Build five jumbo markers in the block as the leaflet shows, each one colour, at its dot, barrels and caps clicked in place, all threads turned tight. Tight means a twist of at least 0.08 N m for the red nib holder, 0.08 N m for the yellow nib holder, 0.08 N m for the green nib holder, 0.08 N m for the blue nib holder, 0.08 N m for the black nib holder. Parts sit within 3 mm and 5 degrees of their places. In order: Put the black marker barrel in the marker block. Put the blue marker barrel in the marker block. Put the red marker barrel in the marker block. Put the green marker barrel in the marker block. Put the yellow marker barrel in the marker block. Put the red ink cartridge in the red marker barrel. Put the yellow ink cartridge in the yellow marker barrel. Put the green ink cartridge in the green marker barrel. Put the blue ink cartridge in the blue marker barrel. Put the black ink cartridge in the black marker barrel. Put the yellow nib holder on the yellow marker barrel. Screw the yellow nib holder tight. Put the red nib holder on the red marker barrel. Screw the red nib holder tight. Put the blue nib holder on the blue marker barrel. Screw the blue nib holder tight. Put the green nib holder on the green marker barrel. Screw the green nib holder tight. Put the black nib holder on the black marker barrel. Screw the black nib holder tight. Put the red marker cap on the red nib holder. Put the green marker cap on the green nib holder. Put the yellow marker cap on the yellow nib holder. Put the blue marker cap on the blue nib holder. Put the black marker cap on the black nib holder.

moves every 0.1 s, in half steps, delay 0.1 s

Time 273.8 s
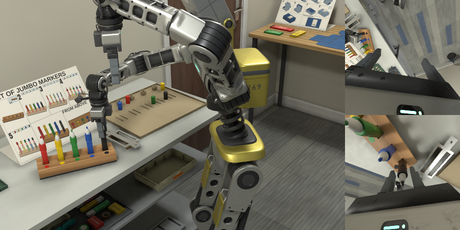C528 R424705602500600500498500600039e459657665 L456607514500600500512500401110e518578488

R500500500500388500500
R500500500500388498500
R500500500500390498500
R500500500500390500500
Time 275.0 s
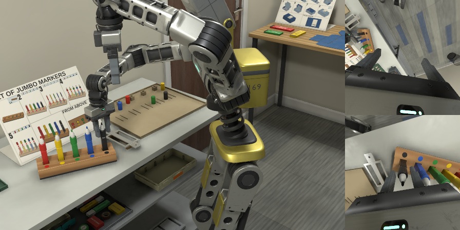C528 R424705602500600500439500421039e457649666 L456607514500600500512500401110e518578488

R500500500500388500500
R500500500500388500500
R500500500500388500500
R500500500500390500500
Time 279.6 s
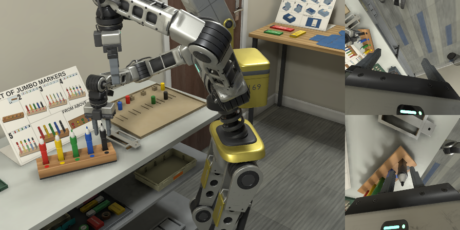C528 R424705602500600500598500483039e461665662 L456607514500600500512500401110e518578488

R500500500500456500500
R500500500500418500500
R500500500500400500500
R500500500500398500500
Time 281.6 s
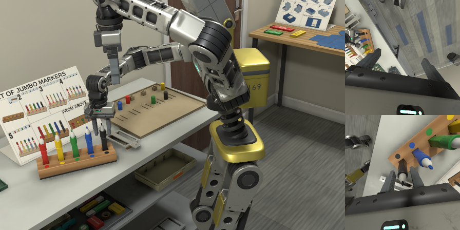C528 R424705602500600500400500497039e457651666 L456607514500600500512500401110e518578488

R500500500500396500500
R500500500500404498500
R500500500500440498500
R500500500500478500500
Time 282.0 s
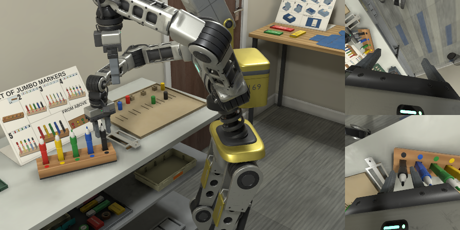C528 R424705602500600500429500430039e457649666 L456607514500600500512500401110e518578488

hold
R500500500500500500461
hold
hold
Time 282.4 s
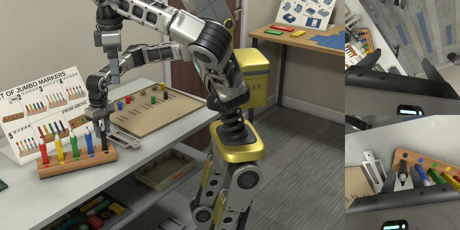C528 R424705602500600500436500423025e457649666 L456607514500600500512500401110e518578488

R500500500
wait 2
R500500500500546500500
R500500500500590500500
R500500500500608500500
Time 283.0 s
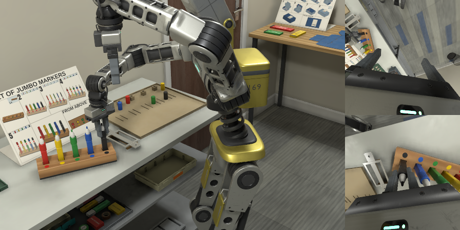C528 R424705602501600500427501432024e457649666 L456607514500600500512500401110e518578488

R500500500500610500500
R500500500500612500500e504516499
R500500500502610500500
R500500502502610500500
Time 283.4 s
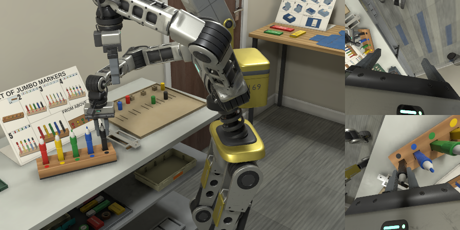C528 R424705602500600500400500506024e458652666 L456607514500600500512500401110e518578488

R500500502502610500500
R500500502502610500500
R502500501502610500500
R502500501502610500500
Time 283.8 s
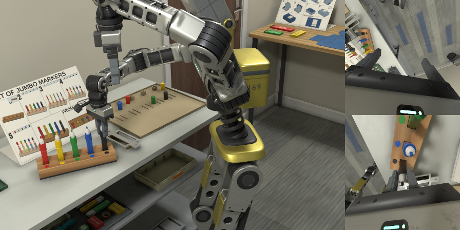C528 R424705602500600499435501576024e458654665 L456607514500600500512500401110e518578488

R502500500502610500500
R502500500501610498500
R500502500500610498500
R502502501500610498500
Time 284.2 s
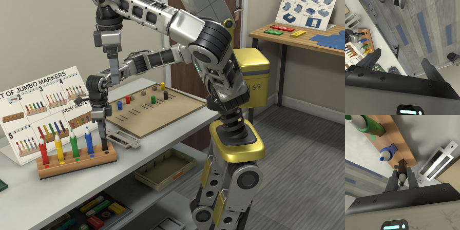C528 R424705602500600500511500599024e459657665 L456607514500600500512500401110e518578488

R502502500500612498500
R502502500501612498500e505522488
R502502500501608498500
R502502500500600498500
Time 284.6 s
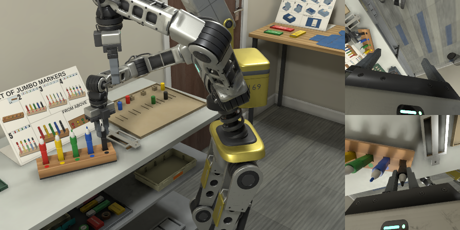C528 R424706602500600500580500560024e460661664 L456607514500600500512500401110e518578488

R502502500500590498500
R500502500500576498500
R500502502502562500500
R500500502502536500500
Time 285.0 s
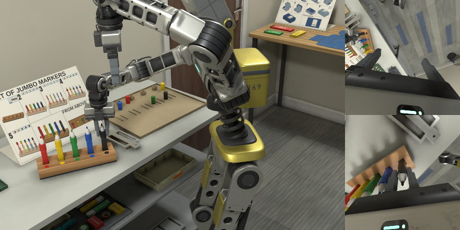C528 R424706602500600500600500499025e461664662 L456607514500600500512500401110e518578488

hold
hold
R500500500500492500500
R500500500500482500500
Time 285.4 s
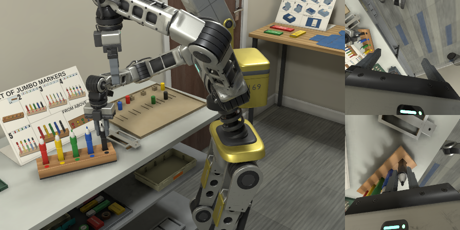C528 R424706602500600500599500484024e461665662 L456607514500600500512500401110e518578488

R500500500500484500500
R500500500500492500516
hold
hold
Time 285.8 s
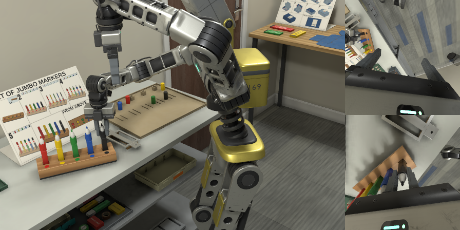C528 R424706602500600500600500493025e461665662 L456607514500600500512500401110e518578488

R500500500
R500496500
R500474500
R501448504
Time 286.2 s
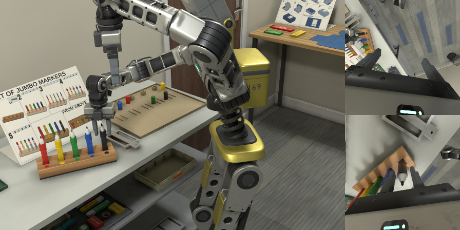C528 R424705602500600500600500493040e461664662 L456607514500600500512500401110e518578488

R505440528498502500500e492462529
R509446553497504503500e503452563
R511468582495508503500e524464591
R515488595491512504500e545482602
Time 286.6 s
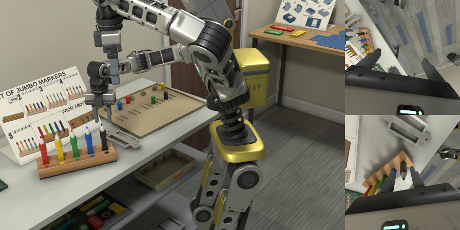C528 R425693609498600498600502491040e460657669 L456607514500600500512500401110e518578488

R516502603489514507500
R516506603489514507500
R516508603489514507500
R516510603489514507500
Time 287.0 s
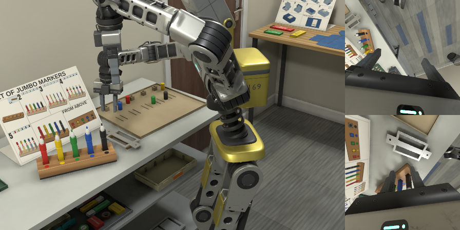C528 R429693631493599491598505481040e473655690 L456607514500600500512500401110e518578488

R516510603487514505500
R514512602487514505500
R514512602487514505500
R514512602489514505500
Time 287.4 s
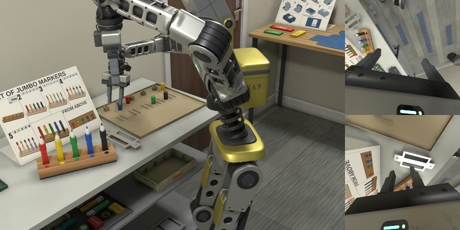C528 R432696653487598483595508470040e492649708 L456607514500600500512500401110e518578488

R514514603489516505500
R516514601487514505500
R516514601487514505500
R514516603487514505500
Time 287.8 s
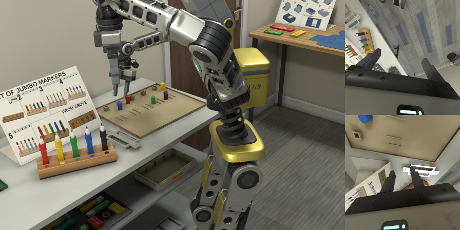C528 R435699675481595475591508459040e510637716 L456607514500600500512500401110e518578488

R514518603487514505500
R514518602486514503500
R514518602484514504500
R514518602484512504500
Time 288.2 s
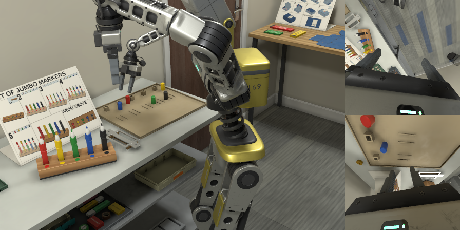C528 R438702697475591468586506449040e519627717 L456607514500600500512500401110e518578488

R514520602486512503500
R513524598486512503500
R510528594488512503500
R508530586490510502500
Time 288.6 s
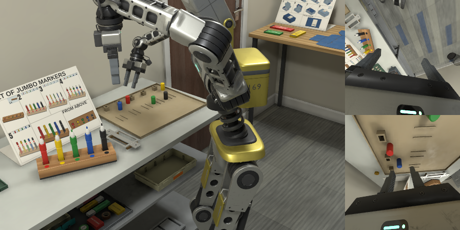C528 R441707719469587461581502441040e519627717 L456607514500600500512500401110e518578488

R504534559494506501500
R497532532
R497522513500500500500
hold
